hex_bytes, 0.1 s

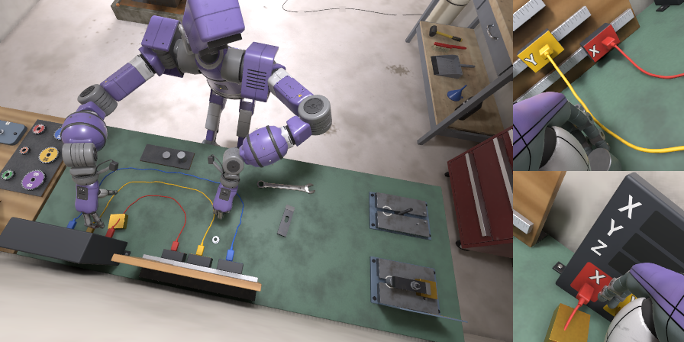R -483 797 203, 0 100 0, -18 0 -98, 96, tips 15 -12 123, 23 106 124, 6 106 125, -10 40 66. L -93 857 231, 0 100 0, 30 0 96, 23, tips 16 -29 124, 24 -67 125, 5 -66 125, -10 -41 58. Base. Camera 878, 4 91 40, 100 -4 0

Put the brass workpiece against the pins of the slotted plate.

8008008008008008000008008008008008008008008008008008008007B0813778800800855EB57FF80D80D8047F48018017EC7FF800800800800800800
